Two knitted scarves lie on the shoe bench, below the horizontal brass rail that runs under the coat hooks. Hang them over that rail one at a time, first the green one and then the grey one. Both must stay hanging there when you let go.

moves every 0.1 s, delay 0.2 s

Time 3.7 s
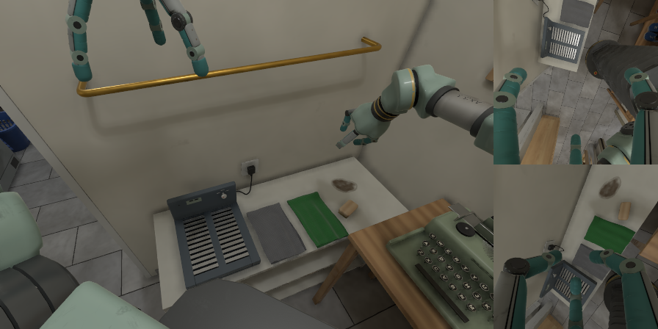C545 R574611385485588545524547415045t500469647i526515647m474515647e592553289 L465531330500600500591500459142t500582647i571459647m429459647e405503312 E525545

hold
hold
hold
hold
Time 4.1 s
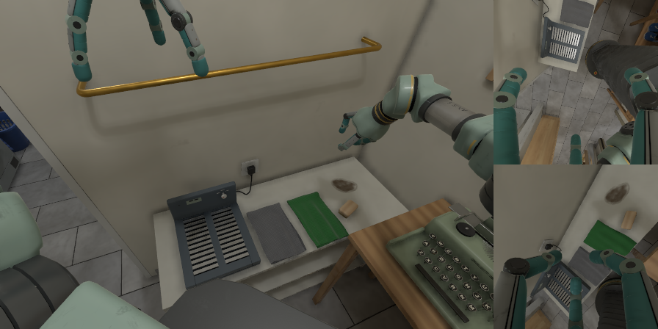C545 R576614388483588545531548418045t500469647i526515647m474515647e589556290 L465531330500600500591500459142t500582647i571459647m429459647e405503312 E525545

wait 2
R500497495
R500497494
R500497494
hold
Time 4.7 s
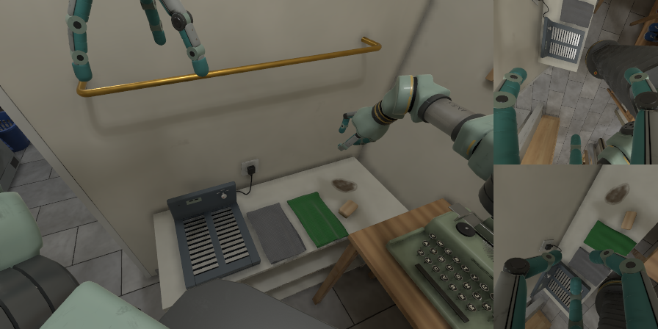C545 R576614388483588545531548418045t500469647i526515647m474515647e590555290 L465531330500600500591500459142t500582647i571459647m429459647e405503312 E525545

hold
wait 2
R500500497 L500500498
R500503497e496507502 L500503498e502504501
R500507497e496511502 L501507498e502509501
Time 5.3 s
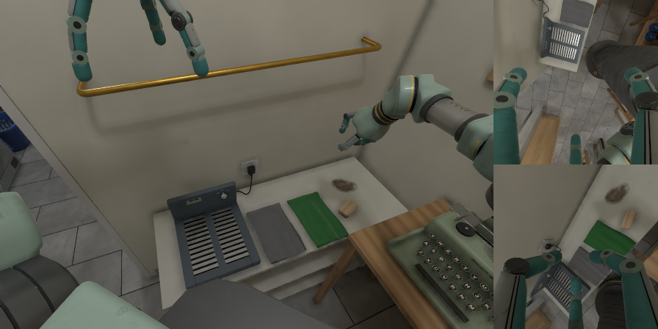C545 R576614388483587545531548418045t500469647i526515647m474515647e590555290 L465531330500600500591500459142t500582647i571459647m429459647e405503313 E525545

R500511497e496516502 L501512498e503513501
R500515497e496519502 L501515498e503517502
R501518497e496522502 L501519498e503521502
R501523497e496527502 L501523498e502525502
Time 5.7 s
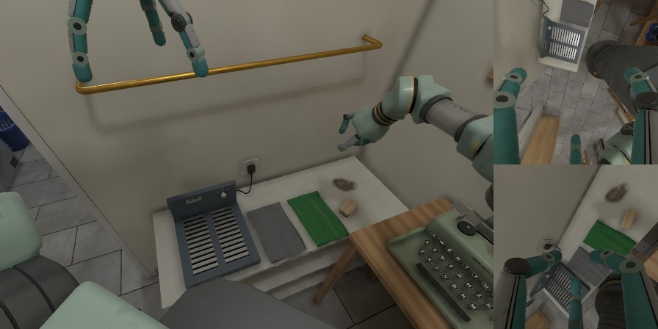C545 R576614388483587545531549418045t500469647i526515647m474515647e590556290 L465531330500600500591500459142t500582647i571459647m429459647e405504313 E525545

R500527497e495530502 L501527498e502528502
R500530497e495532502 L501530498e501530503
R500530497e495532502 L501530498e501530504
R500527497e495530502 L500527498e501528503
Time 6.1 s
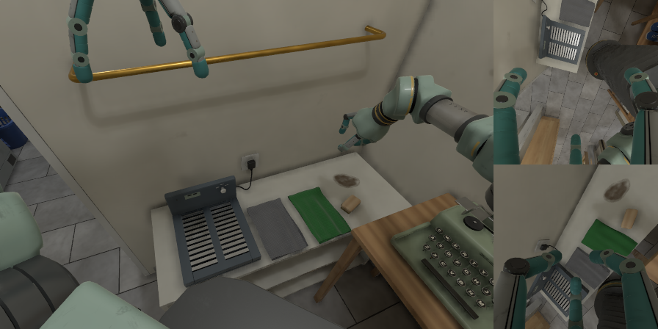C545 R576615387483587545531548418045t500469647i526515647m474515647e590557290 L465531330500600500591500459142t500582647i571459647m429459647e404505313 E525545

R500524497e495528502 L500524498e502526502
R500523497e495527502 L500523498e502526501
R500523497e495528502 L501524498e503526501
R500524497e495529502 L501525498e503527501
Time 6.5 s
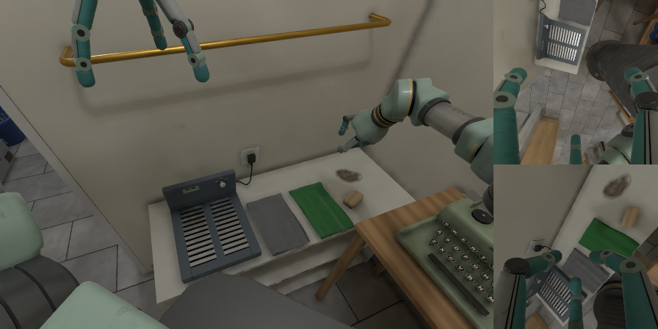C545 R576616387483588545531548418045t500469647i526515647m474515647e590558290 L465533330500600500591500459142t500582647i571459647m429459647e404506313 E525545

R500527498e495531502 L501527498e502528502
R500526498e495530502 L501526498e502527502
R500524498e496528502 L501524498e502526502
R500524497e496528502 L501524498e502526502
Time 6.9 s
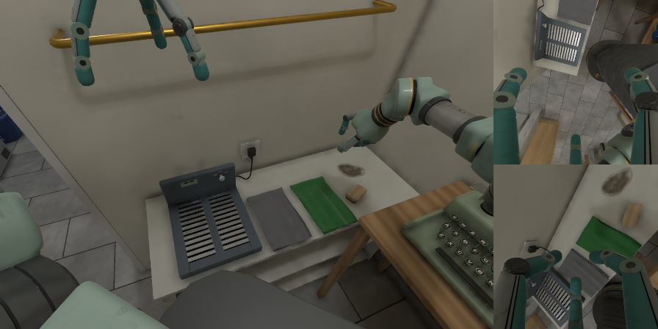C545 R576616388483587545531548418045t500469647i526515647m474515647e590558290 L465532330500600500591500459142t500582647i571459647m429459647e404505313 E525545

R500524497e496528502 L500524498e502526502
R500524497e496528502 L500524498e502526501
R500525497e496528502 L500525498e502527501
R500526497e496530502 L501527498e502528502
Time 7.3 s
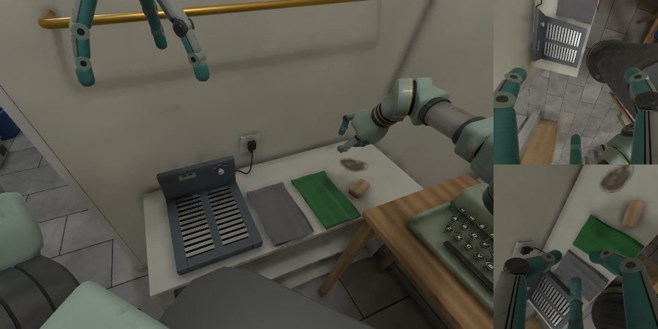C545 R576616388483587545531548418045t500469647i526515647m474515647e590558290 L465532330500600500591500459142t500582647i571459647m429459647e404505314 E525545

R500526497e496529502 L501526498e502527502
R500524498e496528502 L501525498e502526502
R500523498e496527502 L501523498e502525501
R500523498e496528502 L500523498e502525501
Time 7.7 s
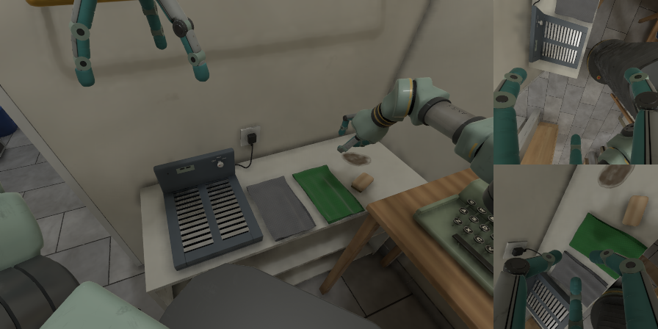C545 R576616387483588545531548418045t500469647i526515647m474515647e590557290 L465532330500600500591500459142t500582647i571459647m429459647e404505314 E525545

R500523497e496528502 L500523498e502525501
R500525497e496528502 L500525499e502526502
R500524497e496528502 L501525499e502526502
R500524498e496527502 L501524499e502526502
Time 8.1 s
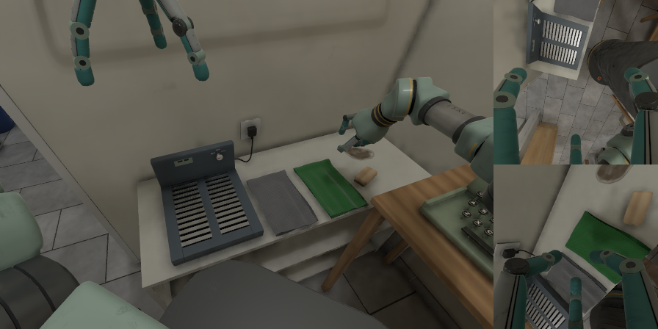C545 R576615388483587545531548418045t500469647i526515647m474515647e590557290 L465532330500600500591500459142t500582647i571459647m429459647e404505313 E525545

R500524498e496528502 L501524498e502526502
R500524498e496527502 L501523498e502525501
R500524498e496528502 L501525498e502526501
R500526498e496529502 L500526498e502527502
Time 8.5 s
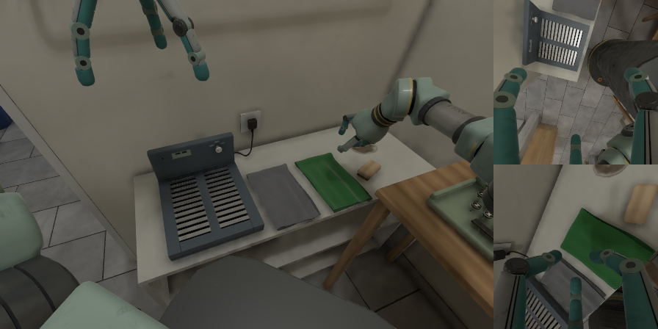C545 R576616388483587545531548418045t500469647i526515647m474515647e590557290 L465532330500600500591500459142t500582647i571459647m429459647e404505314 E525545

R500524498e497529501 L500525498e502527502
R500525497e497529501 L500525499e501527502
R500524497e497528501 L501524499e502526501
R500526497e497529502 L501526499e502527502
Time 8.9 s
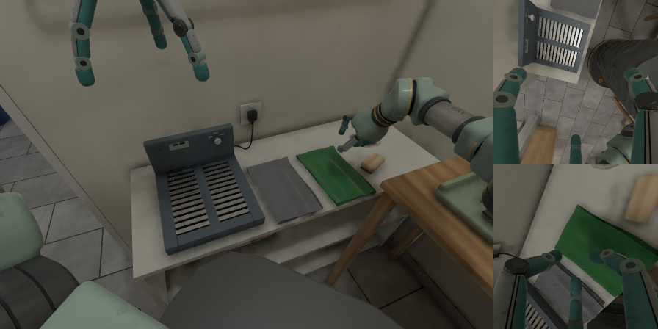C545 R576615388483587545531549418045t500469647i526515647m474515647e590557290 L465532330500600500591500459142t500582647i571459647m429459647e404505314 E525545

R500526498e496529502 L501526498e502527502
R500524498e496528502 L500525498e502526501
R500524498e496528502 L500525498e502526501
R500525498e497529502 L500525498e502527501
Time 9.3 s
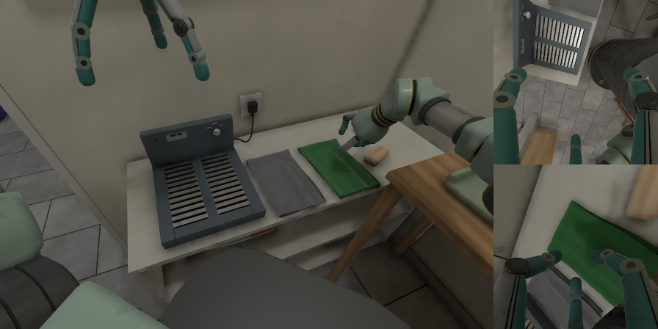C545 R576616388483587545531548418045t500469647i526515647m474515647e590558290 L465532330500600500591500459142t500582647i571459647m429459647e404505314 E525545

R500525498e497529501 L501524498e502527501
R500522498e497527501 L501522499e503525500
R500518498e497524501 L501518499e503521499
R500513498e497519501 L500514499e503517500
